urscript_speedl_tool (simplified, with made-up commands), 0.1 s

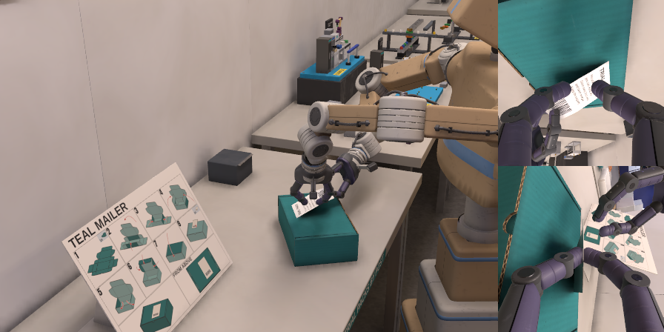R 195 733 1479, -57 26 -78, -37 -93 -4, 0, tips 0 -3 145, 0 7 146. L 142 717 1401, 3 89 45, -100 0 5, 20, tips 0 19 146, 0 -18 147. Base. Camera 1662, -1 40 92, 100 3 0

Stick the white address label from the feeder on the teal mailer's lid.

right: speedl(in_tool([-0.007, -0.056, 0.008, 0.43, 0.00, 0.41]), a=5)
right: rq_move(255)
right: set_thumb([0.000, 0.000, 0.000])
right: set_index([0.000, 0.000, 0.000])
left: speedl(in_tool([-0.101, 0.030, 0.135, 0.00, 0.00, 0.00]), a=5)
left: rq_move(213)
left: set_thumb([0.000, 0.000, 0.000])
left: set_index([0.000, 0.000, 0.000])
set_base([0.000, 0.000, 0.00])
